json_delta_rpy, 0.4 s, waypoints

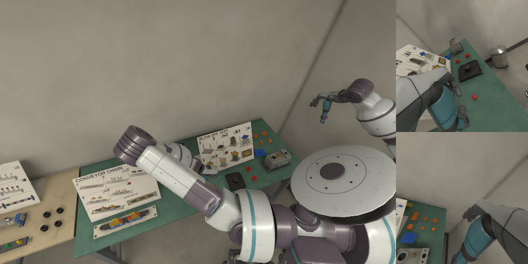R 667 -276 1340, 0 0 -100, 100 0 0, 119, tips 21 -14 152, 30 130 154, 6 130 155. L 427 317 921, -1 1 -100, -52 85 2, 13, tips 24 -35 134, 26 -82 135, 8 -54 93. Base. Camera -167 371 2012, 68 3 -73, 6 -100 1

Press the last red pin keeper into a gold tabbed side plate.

{"right": {"position": {"x": -0.1, "y": 0.2, "z": -0.5}, "rotation": {"roll": 0.1, "pitch": -0.1, "yaw": 0.0}}, "left": {"position": {"x": 0.4, "y": -35.4, "z": -33.1}, "rotation": {"roll": -0.8, "pitch": -0.8, "yaw": -6.8}, "thumb": {"thumb_x": 0.2, "thumb_y": 0.5, "thumb_z": -1.0}, "index": {"index_x": 0.0, "index_y": 0.0, "index_z": -0.1}, "middle": {"middle_x": 0.0, "middle_y": 0.0, "middle_z": 0.2}}, "base": {"forward": -0.1, "left": 0.1, "turn_left": 0.0}}
